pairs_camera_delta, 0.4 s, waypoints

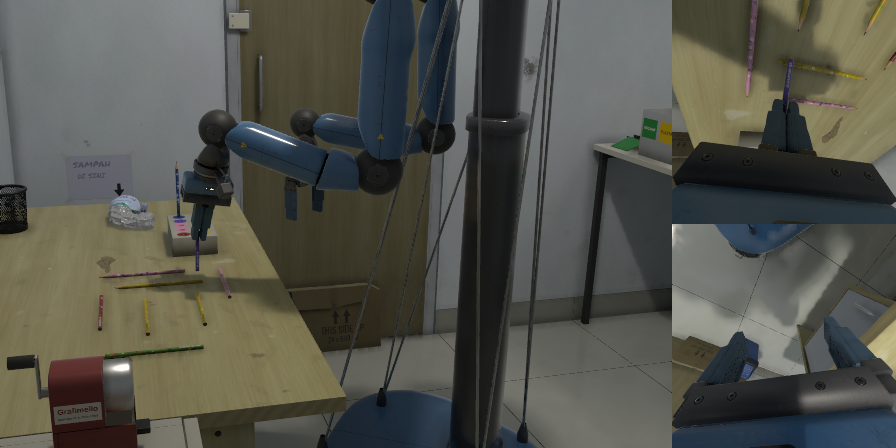R -79 -34 1996, -2 96 29, -60 22 -77, 94. L -279 17 1605, -23 90 37, -93 -9 -36, 6. Base. Camera 576, 1 -96 -28

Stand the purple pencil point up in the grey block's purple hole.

L: position x=-54 y=-77 z=+123 rotation rx=+23.9 ry=-0.2 rz=+5.7 grip=-6 | base forward=+0 left=+0 turn_left=+0.0
